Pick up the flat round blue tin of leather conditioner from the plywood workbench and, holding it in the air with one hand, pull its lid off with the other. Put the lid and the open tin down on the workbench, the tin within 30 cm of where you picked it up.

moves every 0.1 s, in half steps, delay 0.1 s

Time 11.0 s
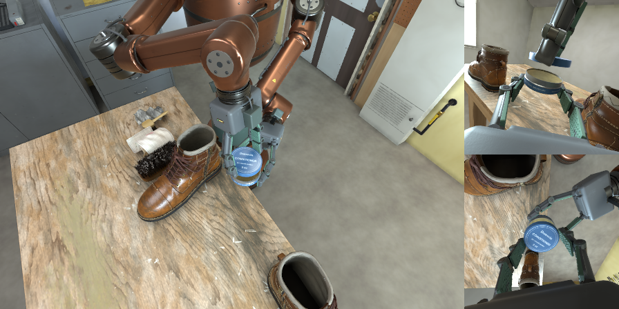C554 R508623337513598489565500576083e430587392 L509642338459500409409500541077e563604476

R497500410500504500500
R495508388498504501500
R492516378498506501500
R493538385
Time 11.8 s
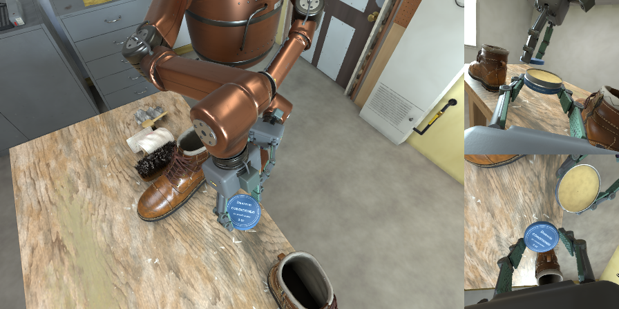C554 R506632306513599490569499573083e452586388 L509642338459500409409500541077e563604476

R499628489496506502500
R499630498498506501500
R498628501
R501614502500504500500
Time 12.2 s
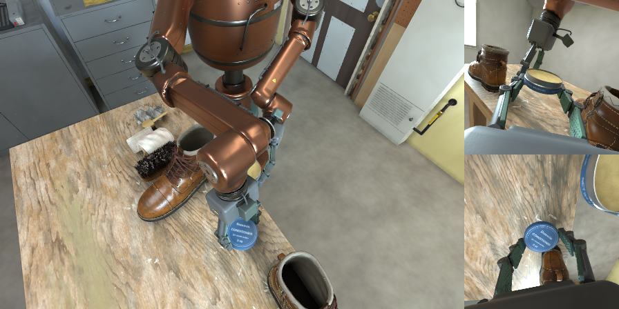C554 R506656302512599488571500570083e457598389 L509642338459500409409500541077e563604476

R501594502
R501566502497504499500e505526506
R499544503e499516503
R498522501
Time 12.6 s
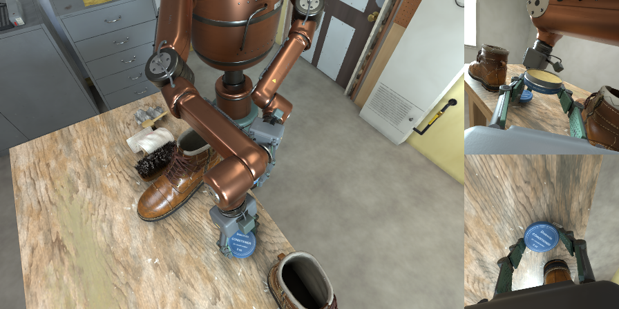C554 R506671302512599488572500569083e459602391 L509642338459500409409500541077e563604476

R498510501500500500523
hold
R501502502
hold
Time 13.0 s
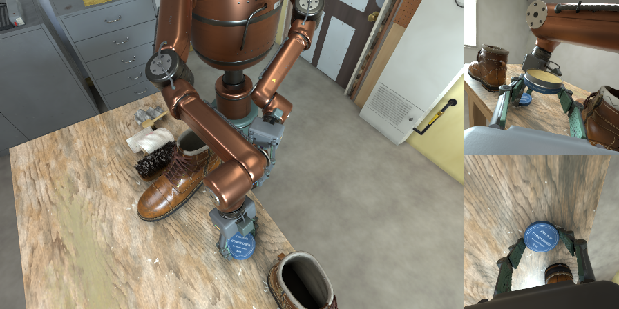C554 R506674302512598487573500568091e459603391 L509642338459500409409500541077e563604476

hold
hold
hold
hold
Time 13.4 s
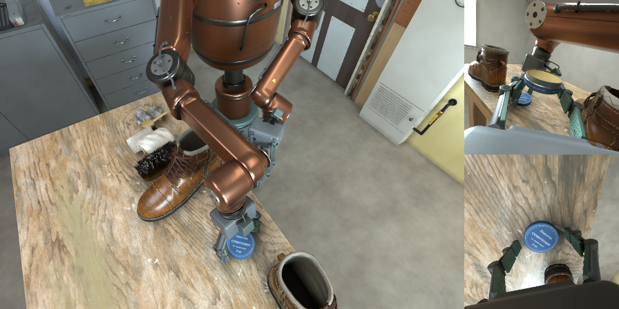C554 R506674302512599487573500568106e459603391 L509642338459500409409500541077e563604476

R501480502
R499458503
R500420504500498500500
R499392507
R502370508500496500500
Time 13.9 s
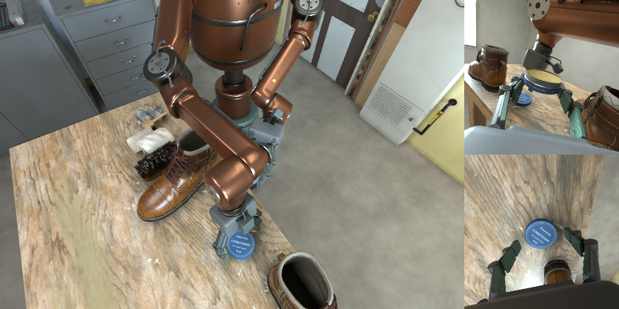C554 R506669302511599487573500569106e457601391 L509642338459500409409500541077e563604476

R502360508500494500500
R502356508500494500500
R502356513502494499500
R502360526502494499500e482438491
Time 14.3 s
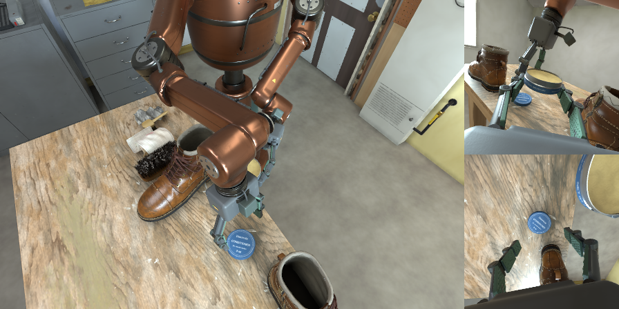C554 R506643303512598487571501571106e453590388 L509642338459500409409500541077e563604476

R505370545502494499500
R506398578501494502500
R507432606501494502500
R509478628501494502500
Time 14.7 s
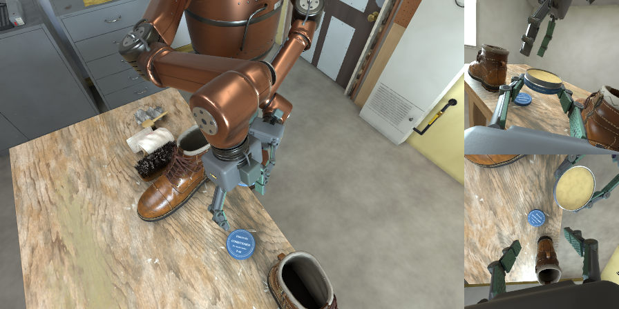C554 R507624309513598487569500573106e448584388 L509642338459500409409500541077e563604476

R509514632502494499500
R509552614
R507576589 L500500500
R505576554504498500500
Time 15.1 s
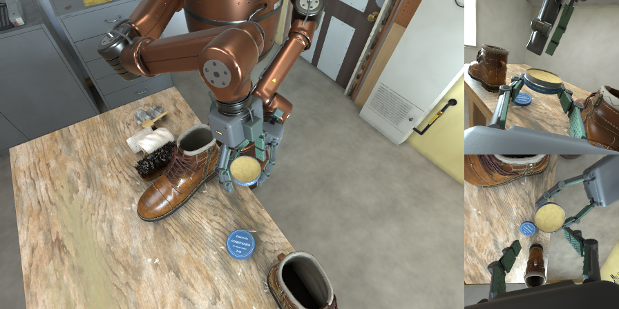C554 R508625332513598487566502575106e431589392 L509642338459500409409500541077e563604476

R504560530504498500460
R502536513503498501460
R501518506502500499460
R499506503500500500460
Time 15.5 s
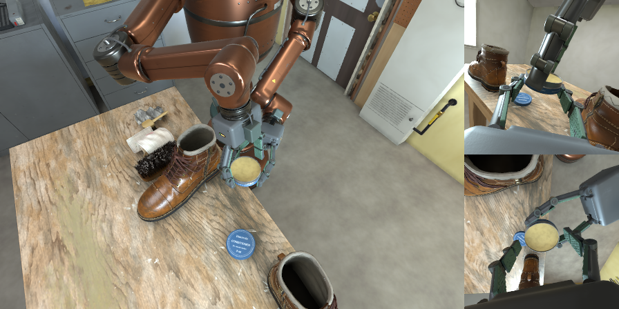C554 R509634337513599488566500576102e429593394 L509642338459500409409500541077e563604476

R501500502500500500460
R500500500500500500460
R500500500500500500460
R501500502500500500490
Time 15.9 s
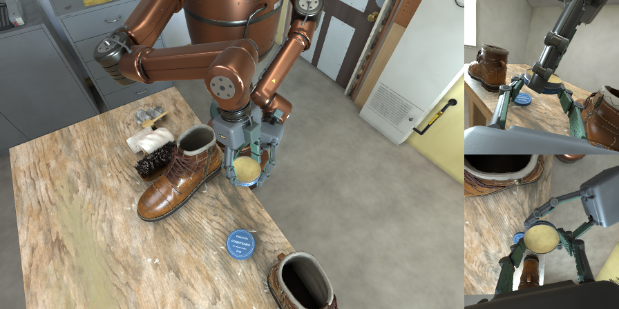C554 R509635337513599489566500576079e429593394 L509642338459500409409500541077e562604476

R501498502500500500490
R501498502500500500490
hold
hold
L501498502498500501517
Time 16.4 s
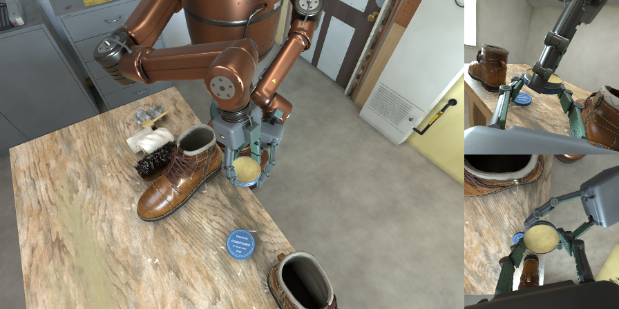C554 R509635337513599489566500576078e429593394 L509642338459500409409500541077e563604476

hold
hold
hold
hold
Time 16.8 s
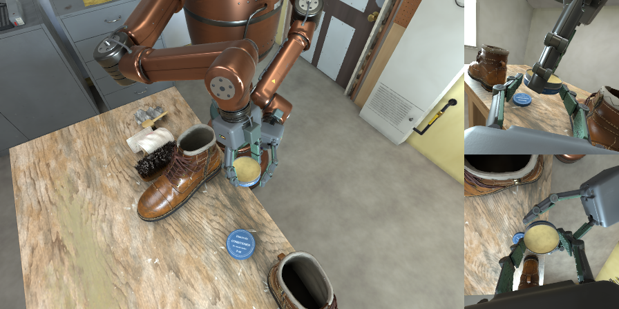C554 R509635337513599489566500576078e429593394 L509642338459500409409500541094e562604476

hold
L502498508500500500540
L508496521500500500540
R494502496 L519494542500500500540e574472505
R482510487 L531490565500500500536
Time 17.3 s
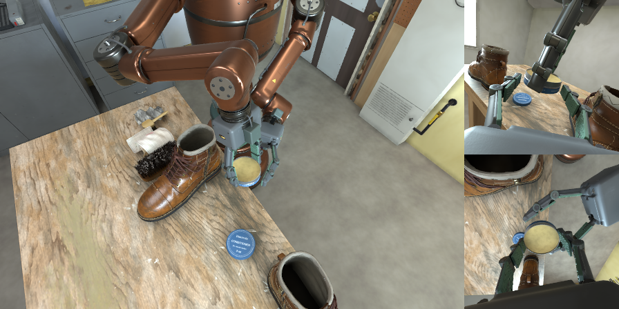C554 R509635337513599489566500576078e429593394 L509642340459500409409500541106e568603476

R462524470500502500500 L540488587
R438540453500504500500 L545488603e628452532
R421552437498506501500 L548486608e620454538
R408560428498508501500 L547488606e605458539
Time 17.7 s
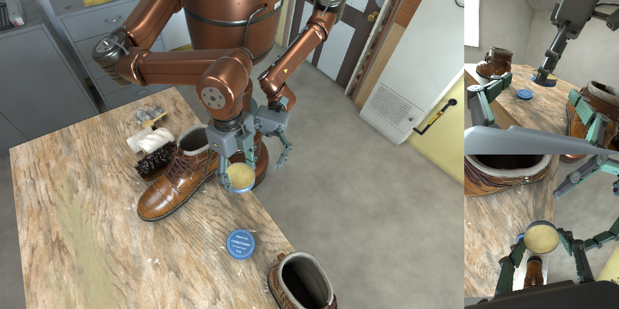C554 R504639333513599489566500575078e426594395 L515640352460500408408500540136e583597479

R405562423497508499500 L539488590e588468541
R403564423497508499500 L531492570
R407570426498506501500 L518494545
R413580430498506501500
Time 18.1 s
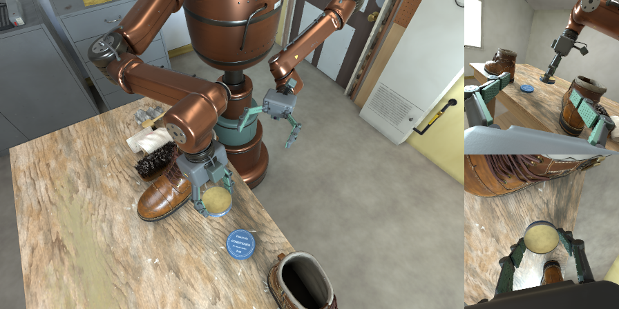C554 R488649320513599489569499572078e423595397 L522638368460500408408500540138e599591485

R428590442498506501500 L502498508
R450594458498506501500
R470582477498506501500
R489562492
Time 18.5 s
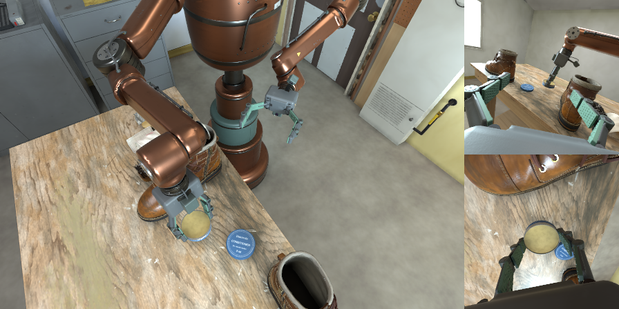C554 R474666309512599488572499570078e426601397 L523638370459500409409500541138e601590487

R497536499
R501518502
R501506502498500501530
R503500501
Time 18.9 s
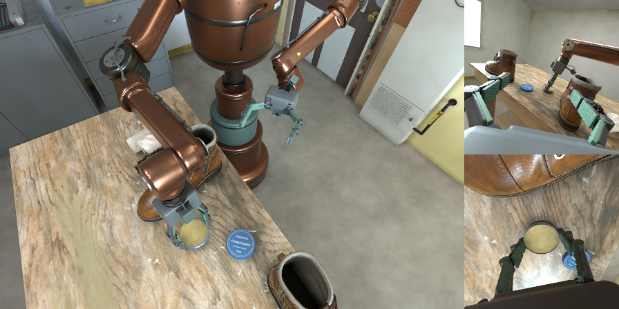C554 R473673308512599487573500569078e426604398 L523638370459500409409500541138e601591487

R503498501
hold
hold
hold
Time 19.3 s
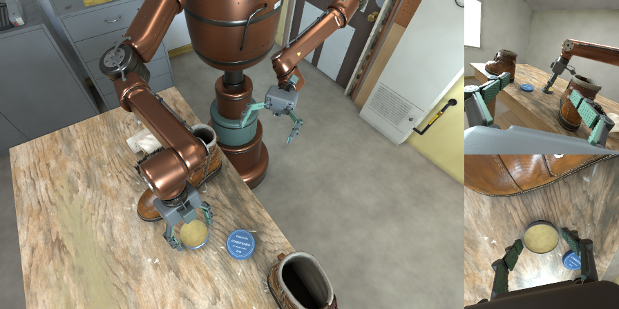C554 R473673308511598487573501569101e426604398 L523638370459500409409500541138e601591487

hold
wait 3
R499482503
R496462504e484476499
R486426507
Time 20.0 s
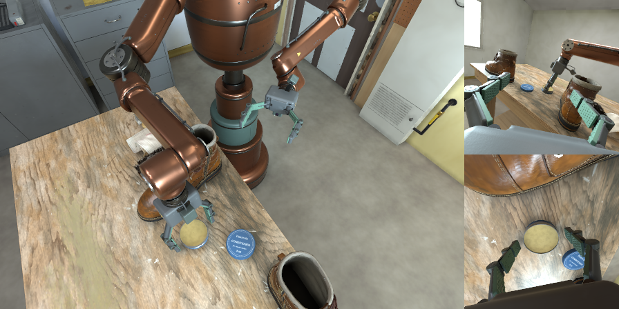C554 R473673308511599487573501569108e426603398 L523638370459500409409500541138e601591487

R478400509500500500529
R467384510
R462384510
R463404507
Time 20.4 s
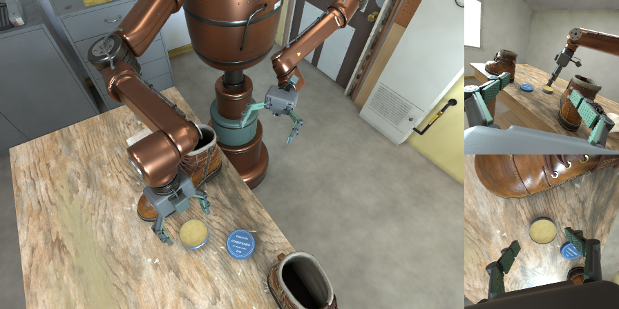C554 R469656309511598486573501568116e419593398 L523638370459500409409500541138e601591487

R471430505
R484462504
hold
hold
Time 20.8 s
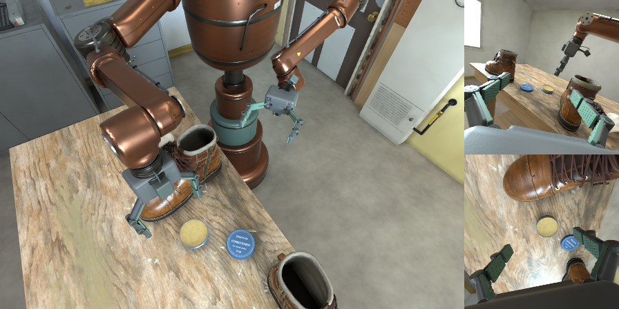C554 R464644310512598487573501569137e416589399 L523638370459500409409500541138e601591487

R501498502
hold
hold
hold
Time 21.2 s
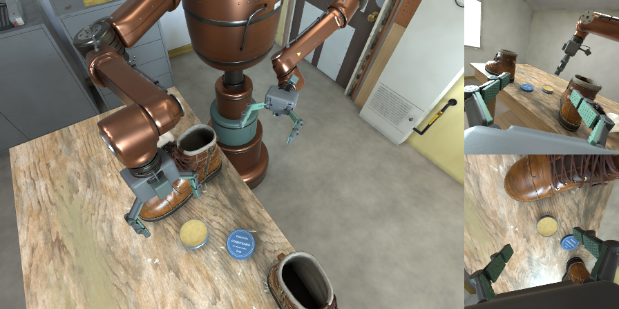C554 R464644310512598487573501569137e416588398 L523638370459500409409500541138e601591487

hold
hold
hold
hold
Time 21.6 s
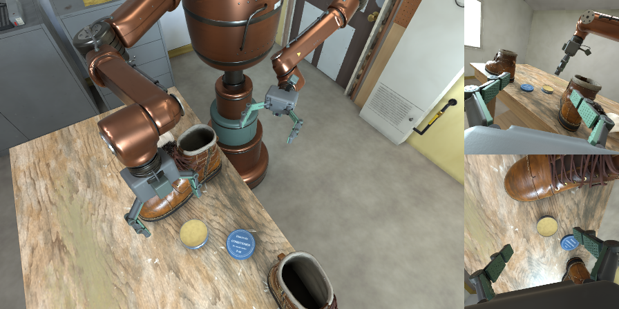C554 R464644310511598487573501569137e416588398 L523638370459500409409500541138e601591487

done
